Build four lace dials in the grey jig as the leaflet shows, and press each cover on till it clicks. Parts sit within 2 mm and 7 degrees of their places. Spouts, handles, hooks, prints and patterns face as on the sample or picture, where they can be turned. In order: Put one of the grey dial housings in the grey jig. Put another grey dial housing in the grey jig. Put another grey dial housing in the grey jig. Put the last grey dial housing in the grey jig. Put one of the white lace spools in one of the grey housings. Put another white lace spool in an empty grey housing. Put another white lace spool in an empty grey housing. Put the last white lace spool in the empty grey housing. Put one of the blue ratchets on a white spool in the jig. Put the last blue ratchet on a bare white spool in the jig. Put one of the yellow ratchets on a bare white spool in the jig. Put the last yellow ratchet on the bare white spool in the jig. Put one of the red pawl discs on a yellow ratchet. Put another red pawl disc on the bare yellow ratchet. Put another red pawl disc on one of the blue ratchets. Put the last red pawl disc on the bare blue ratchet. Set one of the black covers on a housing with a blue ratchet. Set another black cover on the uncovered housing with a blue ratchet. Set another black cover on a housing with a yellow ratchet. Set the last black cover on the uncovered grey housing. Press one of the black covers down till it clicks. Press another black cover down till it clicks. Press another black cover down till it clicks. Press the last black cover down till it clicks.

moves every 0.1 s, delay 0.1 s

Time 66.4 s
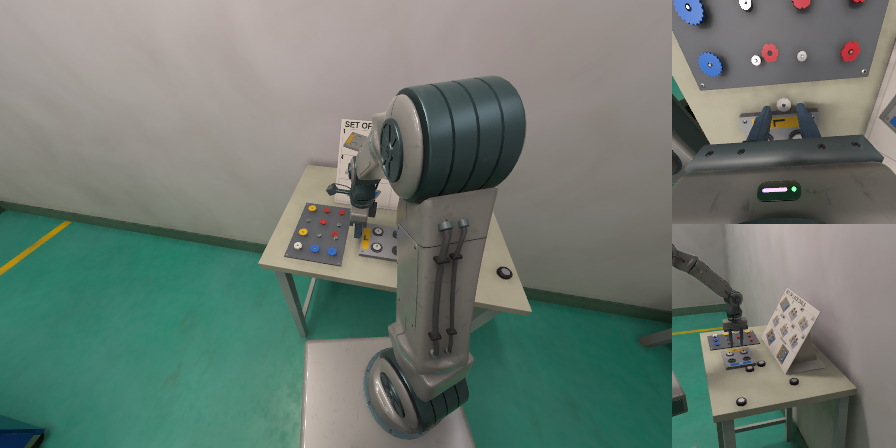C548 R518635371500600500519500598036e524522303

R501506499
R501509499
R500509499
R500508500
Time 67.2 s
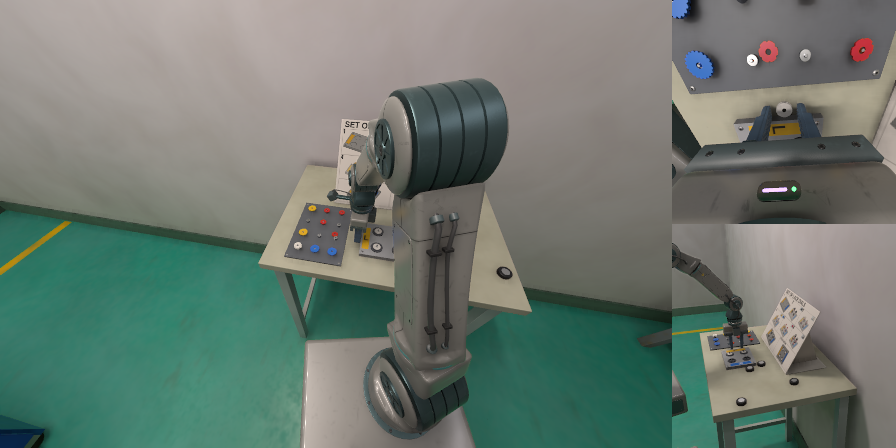C548 R519640371500600500519500598036e523523306

hold
hold
R500500500
hold
hold
R500500500500500500482
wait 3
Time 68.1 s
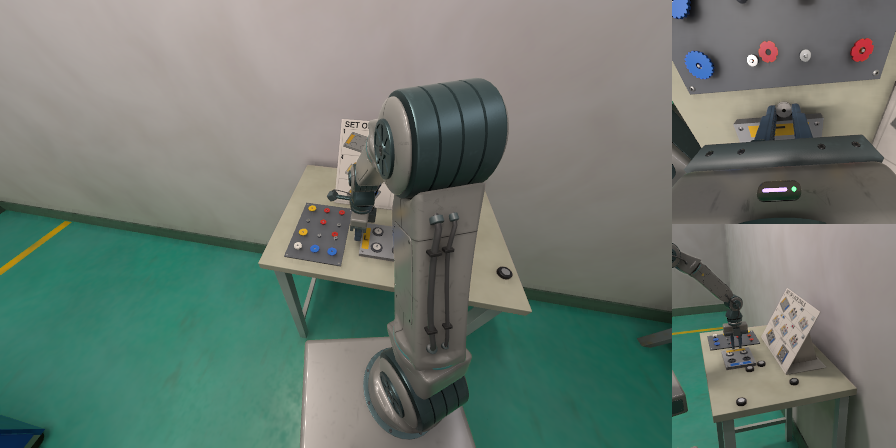C548 R519640371500600500519500598022e523523306

R500499500
R500497500
R500494500
R500491500
R501489500500499500500
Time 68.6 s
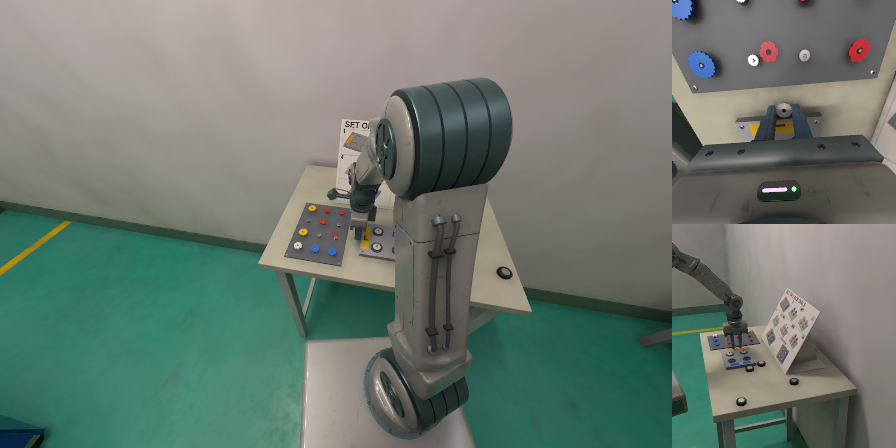C548 R519638371500600500519500598022e524523304

R502487500500497500500
R505487500500494500500
R507487500500491500500
R509489500500487500500
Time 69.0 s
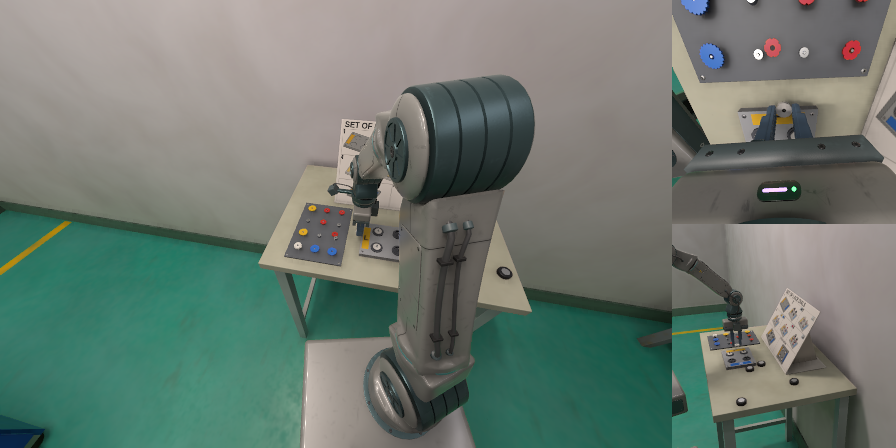C548 R520633371500600500511500599022e526521301

R511491500500485500500
R513493500500483500500
R513494500500482500500
R514495500500481500500
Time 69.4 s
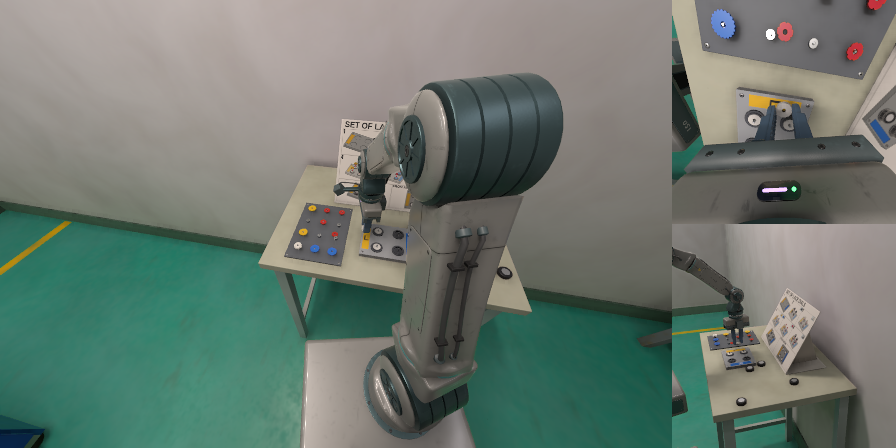C548 R525629371500600500487500599022e528520299

R514497500500481500500
R514498500500481500500
R514499499500480499500
R515499499500480499500
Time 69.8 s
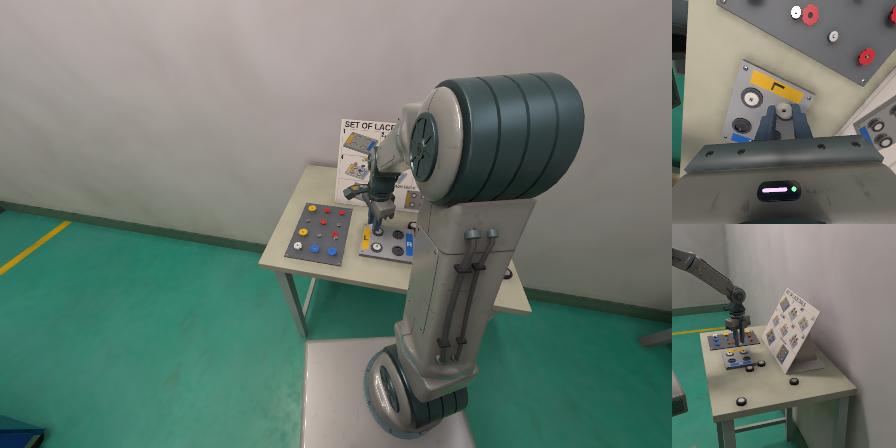C548 R531628370500600500460500592022e531520298

R515500500499480500500
R515500500499480500500
R515500500500480500500
R515500500500480500500
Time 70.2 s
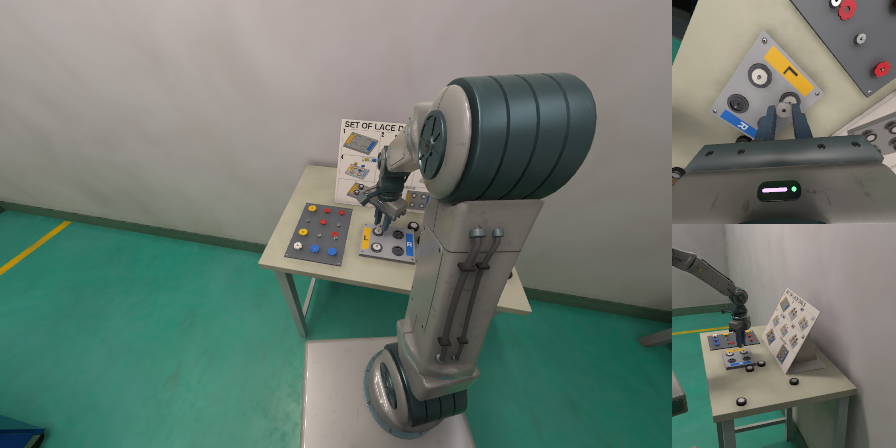C548 R537628370500600500435500576022e533520298

R515500500500480500500
R514501500500480500500
R515501499500480500500
R515501500500480500500
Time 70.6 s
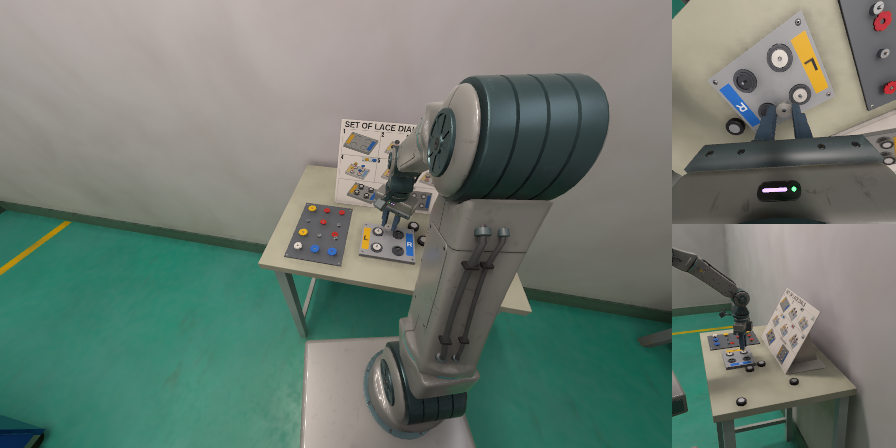C548 R543628370500600500416500554022e535520299

R514501500500480500500
R514502500500481500500
R514503499500481500500
R512505500500484500500
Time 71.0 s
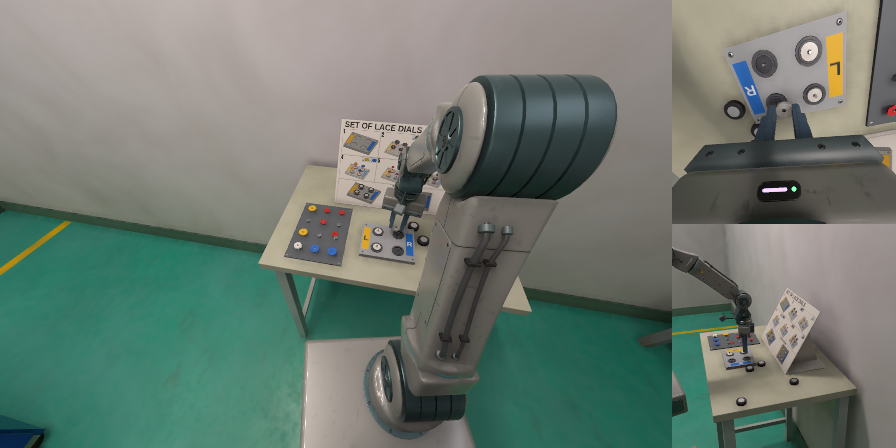C548 R549629370500600500404500529022e537520300

R507507500500491500500
R502507500500496499500
R500505500
R500503500500500500500
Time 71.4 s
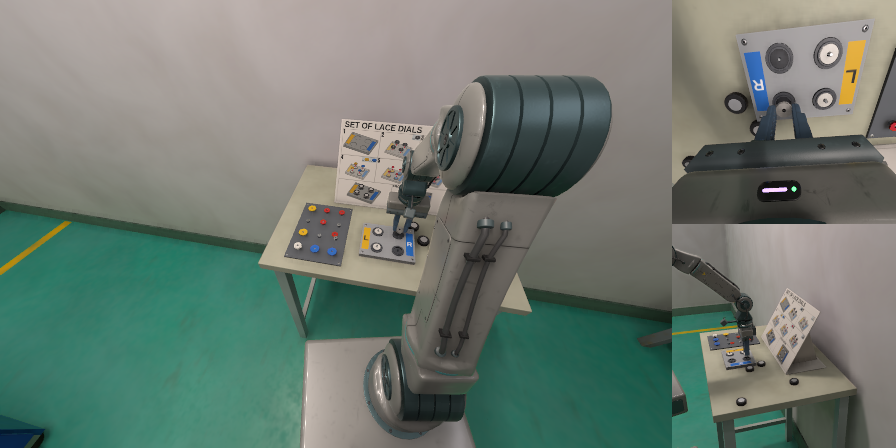C548 R551632370500600500402500520022e538521301

hold
hold
hold
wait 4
R501502500
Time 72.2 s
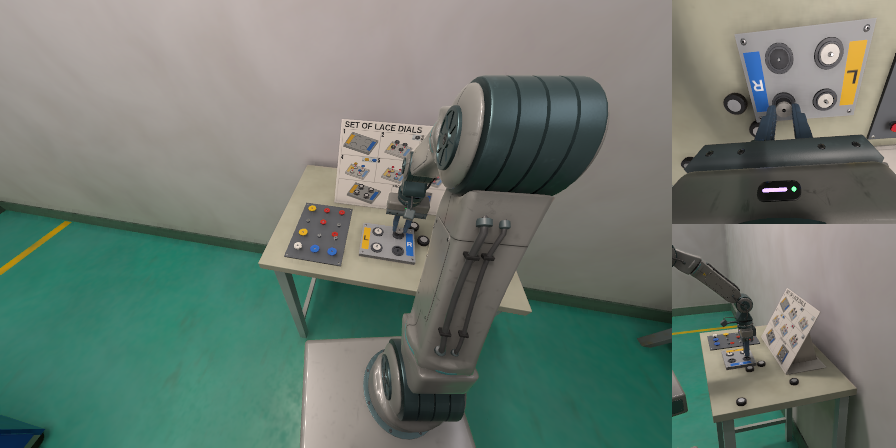C548 R551632370500600500402500520022e538521302

R501505500
R501507500
R500507500
R500506500
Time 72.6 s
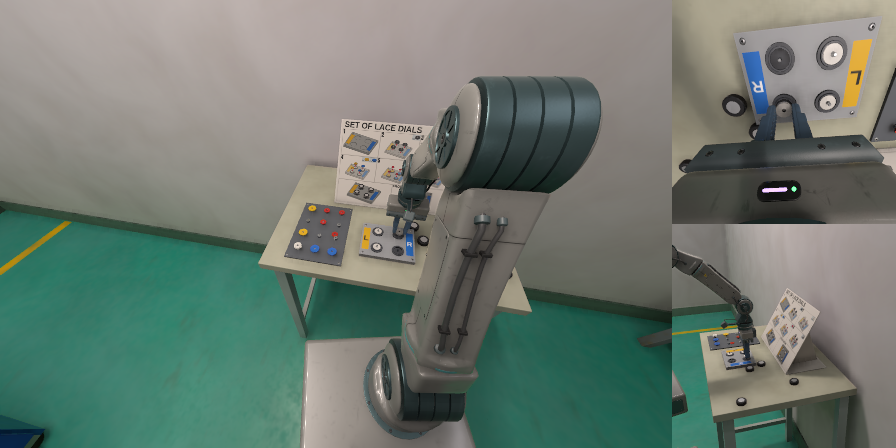C548 R551635370500600500402500520022e538522303

R500505500
R500504500
hold
R500501499
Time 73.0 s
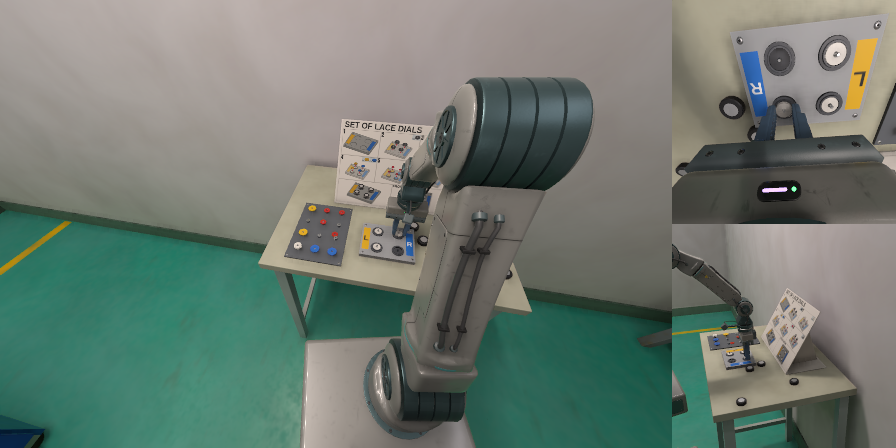C548 R551636370500600500402500520022e538522304

hold
hold
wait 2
R500500500500500500514
hold
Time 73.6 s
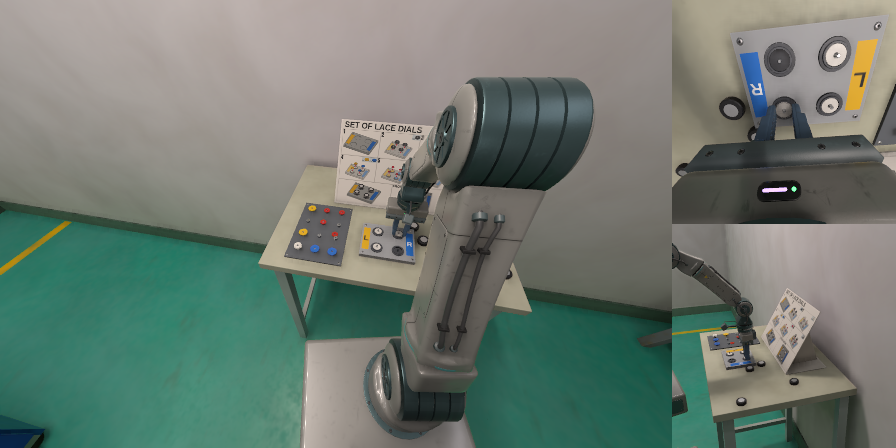C548 R551636370500600500402500520025e538522304

hold
hold
R500497500
R498491500
R489486499
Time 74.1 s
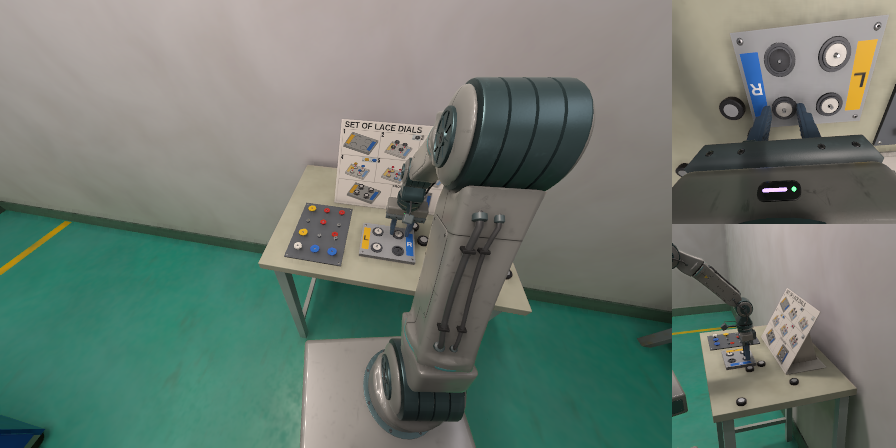C548 R551636370500600500402500520036e538522303

R476486497
R463490495
R454496493
R450499492
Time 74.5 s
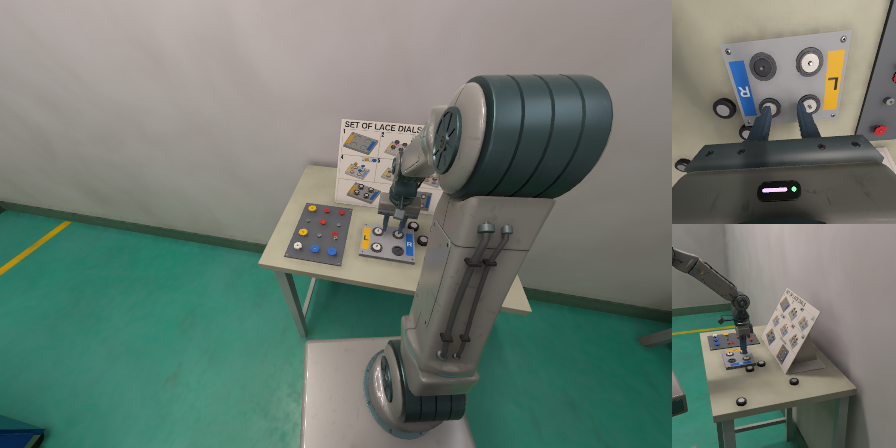C548 R540631369500600500402500520036e534520298

R449500492
R449500493
R448500492
R448500492
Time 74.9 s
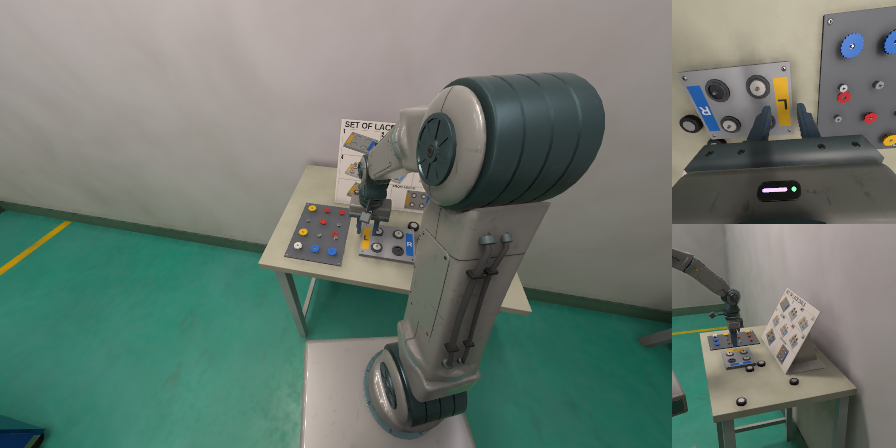C548 R519631365500600500402500520036e530520297

R449500492
R449500493
R449500493
R449500492
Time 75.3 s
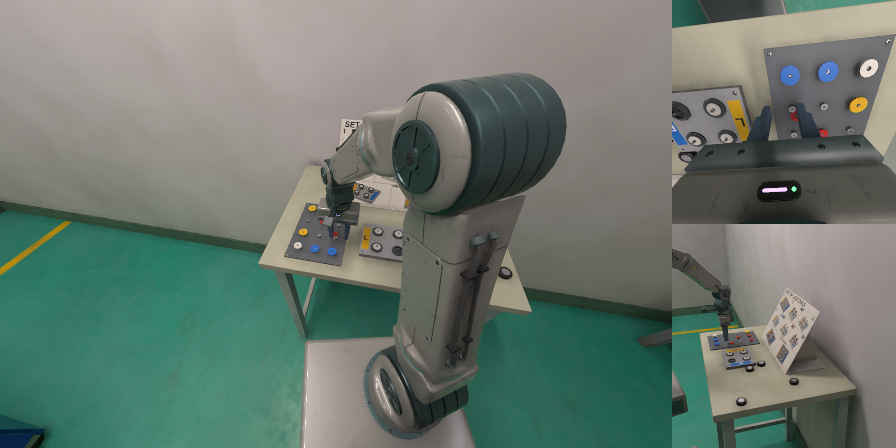C548 R497631362500600500402500520036e524521298

R449500492
R453502492
R460504494
R471507496
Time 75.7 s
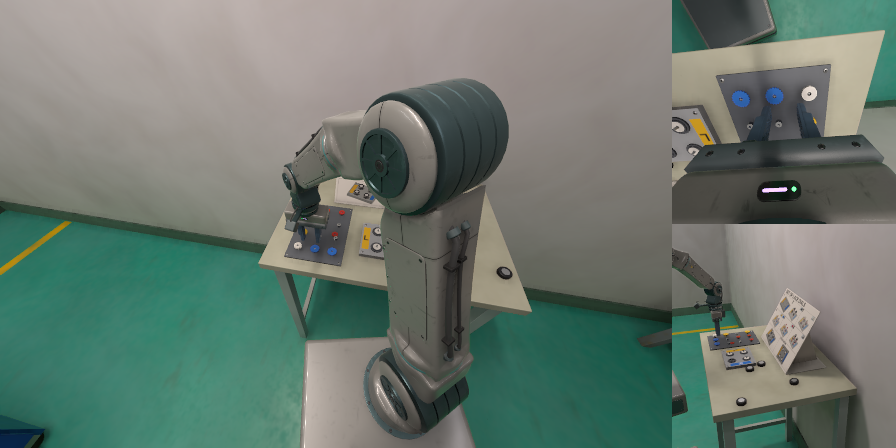C548 R477631359501600500402501520036e517523301

R484509498
R494511499
R499509499
R500507500
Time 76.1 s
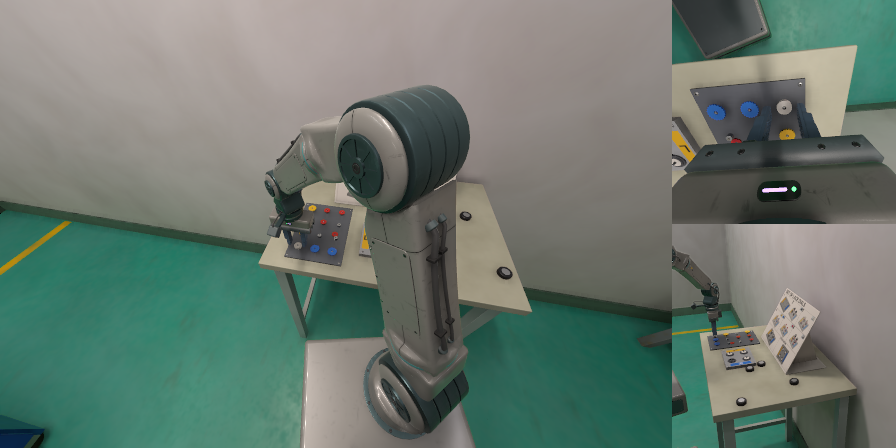C548 R471635358500600500402500520036e514524304

R500504500
hold
hold
hold
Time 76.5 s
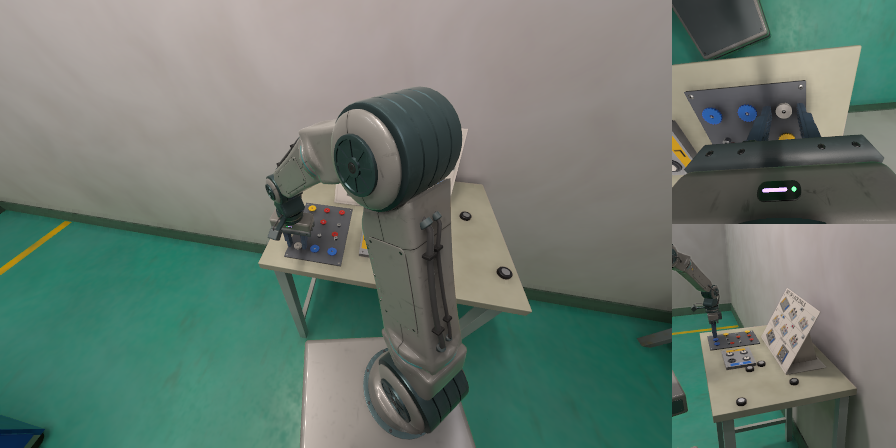C548 R471636358500600500402500520036e514525304

hold
hold
hold
hold
R501499501
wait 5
R500500500500500500482
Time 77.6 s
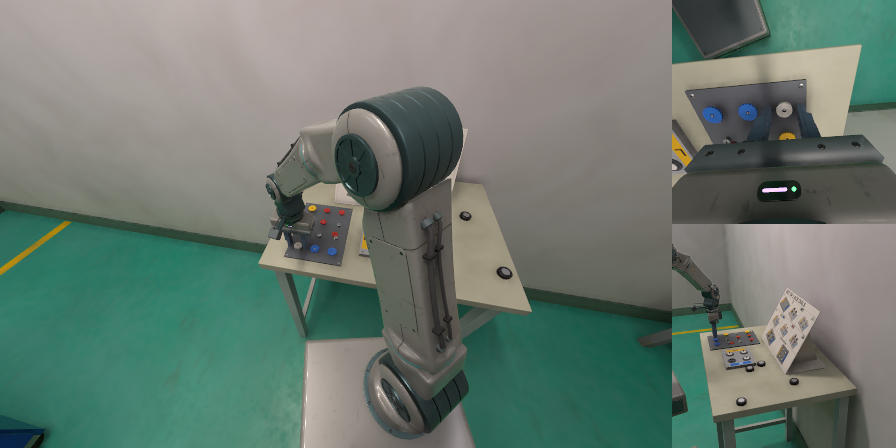C548 R471636359500600500402500520036e514525304

hold
hold
hold
R501496500
R501490500
